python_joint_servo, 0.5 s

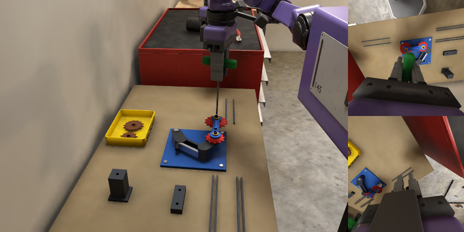R joints 170 94 38 131 -11 -150 143, 333 -350 186, 0 0 -100, -61 -79 0, 17. L joints 151 -10 61 89 1 -83 63, 352 -123 194, 0 1 -100, 48 88 1, 21. Torso joints 691. Base. Camera 479 593 506, -2 -86 -51, -100 4 -3
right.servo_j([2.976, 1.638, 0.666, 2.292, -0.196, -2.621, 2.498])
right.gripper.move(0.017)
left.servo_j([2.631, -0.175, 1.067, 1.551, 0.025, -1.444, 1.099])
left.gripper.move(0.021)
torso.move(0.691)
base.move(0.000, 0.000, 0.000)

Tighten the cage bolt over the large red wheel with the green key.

left.servo_j([2.696, -0.216, 1.006, 1.544, 0.130, -1.416, 2.360])
left.gripper.move(0.000)
